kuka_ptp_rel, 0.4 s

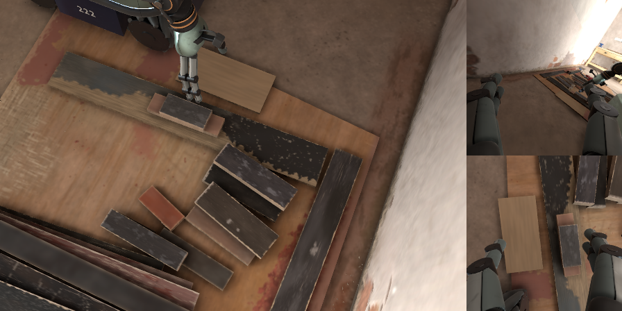R joints -25 3 109 -1 -64 95, 352 -266 142, 36 -8 -93, -6 -100 6, 125, tips 0 -72 146, 12 71 147, -12 71 147. L joints -20 34 82 136 -60 -9, 408 271 277, 59 -81 -7, -75 -57 32, 126, tips 0 75 145, 12 -74 147, -12 -74 147. Torso joints 167. Camera 584 -749 1085, -10 32 -94, 92 39 3

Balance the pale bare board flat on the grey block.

R: PTP_REL {A1 14.13, A2 -6.28, A3 -17.62, A4 -2.31, A5 -11.45, A6 -3.75}
R: GRIP(126.0)
L: PTP_REL {A1 -0.04, A2 0.02, A3 0.06, A4 0.03, A5 0.03, A6 -0.01}
